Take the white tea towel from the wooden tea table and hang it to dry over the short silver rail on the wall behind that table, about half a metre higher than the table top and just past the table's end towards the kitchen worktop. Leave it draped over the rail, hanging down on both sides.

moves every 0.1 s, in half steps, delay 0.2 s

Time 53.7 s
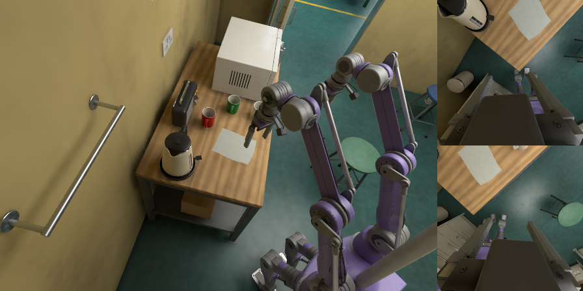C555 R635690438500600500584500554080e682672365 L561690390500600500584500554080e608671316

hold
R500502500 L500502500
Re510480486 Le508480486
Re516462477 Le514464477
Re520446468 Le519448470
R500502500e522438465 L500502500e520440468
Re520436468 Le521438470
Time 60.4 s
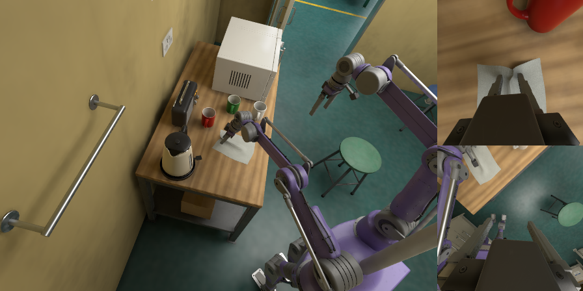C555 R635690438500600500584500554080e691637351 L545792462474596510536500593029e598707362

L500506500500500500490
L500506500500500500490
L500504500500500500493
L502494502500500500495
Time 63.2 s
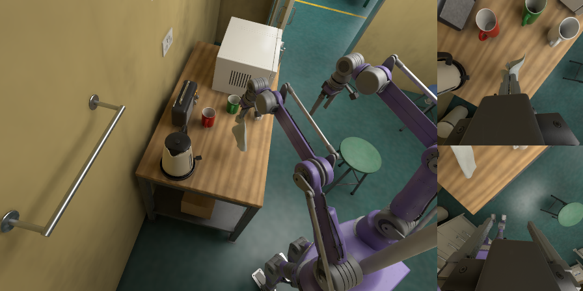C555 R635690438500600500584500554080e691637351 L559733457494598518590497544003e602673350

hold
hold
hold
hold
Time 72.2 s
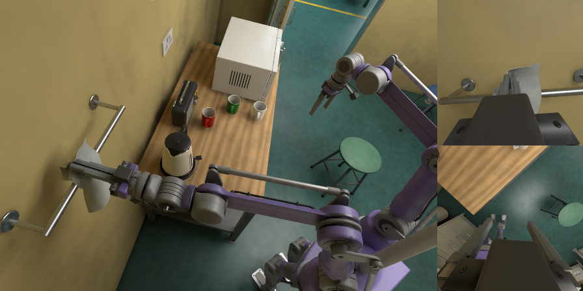C555 R635690438500600500584500554080e691637351 L427643329403486521521500598003e589644296

L488518502
L494516501
L496512501
hold
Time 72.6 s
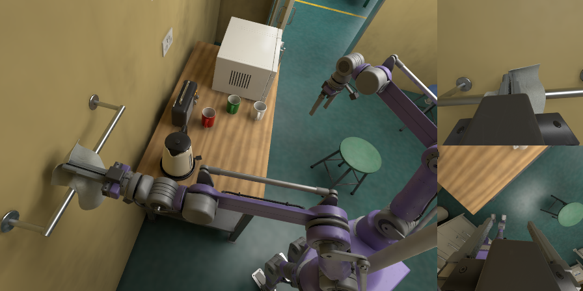C555 R635690438500600500584500554080e691637351 L424646330403486521521500598003e586646297

hold
hold
hold
hold
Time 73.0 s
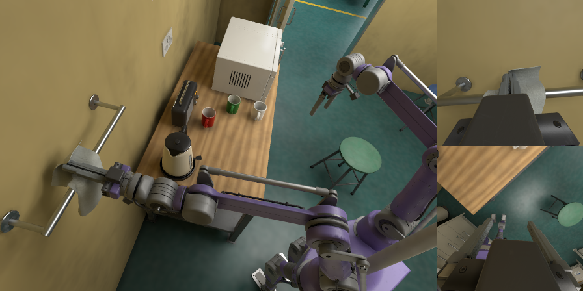C555 R636690438500600500584500554080e691637351 L424646330403486521521501598003e586646297

hold
hold
hold
hold
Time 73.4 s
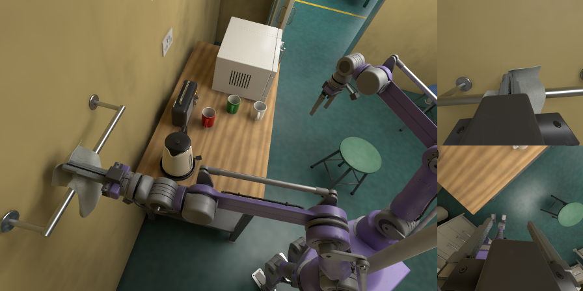C555 R636690438500600500584500554080e691637351 L424646330403486521521501598003e586646297

hold
hold
hold
hold
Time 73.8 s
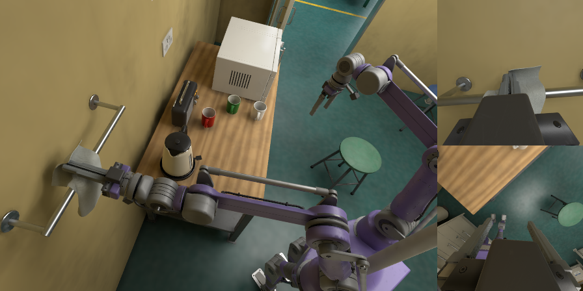C555 R636690438500600500584500554080e691637351 L424646330403486521521501598003e586646297

hold
hold
hold
hold
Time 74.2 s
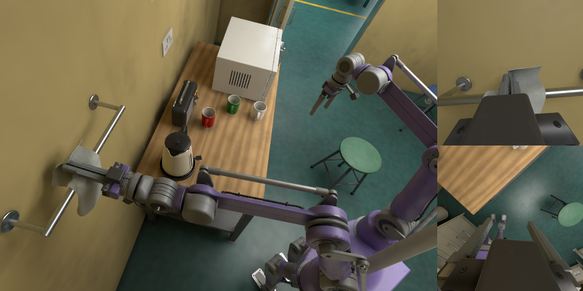C555 R636690438500600500584500554080e691637351 L424646330403486521521501598003e586646297

hold
hold
L496510501502500500531
L496508501
